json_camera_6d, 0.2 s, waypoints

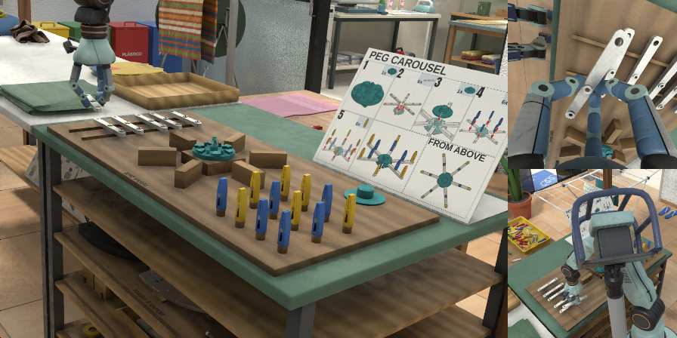R -372 -160 1498, -6 94 34, 90 -9 43, 11, tips 0 -19 147, 7 8 143, -7 8 143. Base. Camera 1302, 8 -94 -32
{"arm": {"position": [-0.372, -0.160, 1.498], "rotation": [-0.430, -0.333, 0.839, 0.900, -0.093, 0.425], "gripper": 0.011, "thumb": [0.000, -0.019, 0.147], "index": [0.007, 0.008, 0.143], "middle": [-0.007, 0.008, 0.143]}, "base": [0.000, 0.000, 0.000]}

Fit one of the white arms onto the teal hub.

{"arm": {"position": [-0.347, -0.169, 1.485], "rotation": [-0.100, -0.346, 0.933, 0.993, 0.021, 0.114], "gripper": 0.000, "thumb": [0.000, -0.006, 0.141], "index": [0.003, 0.001, 0.140], "middle": [-0.002, 0.001, 0.140]}, "base": [0.000, 0.000, 0.000]}
